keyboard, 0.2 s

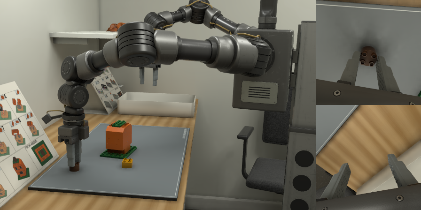R -39 266 1819, 0 100 0, -78 0 62, 67. L -253 421 1154, -1 100 0, 29 0 96, 30. Base. Camera 1242, 0 20 98, 100 -2 0

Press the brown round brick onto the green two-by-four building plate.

L> x30
